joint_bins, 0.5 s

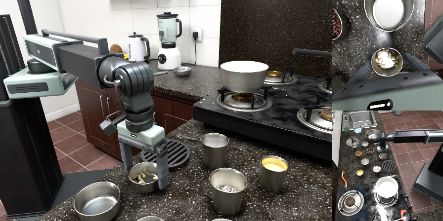R joints 55 259 0 -90 -105, 496 -638 31, 0 0 -100, -76 64 0, 102. Torso joints 627. Camera 527 -1128 429, 6 91 -41, 100 -9 -5

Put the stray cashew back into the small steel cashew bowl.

128 128 128 128 128 219 128
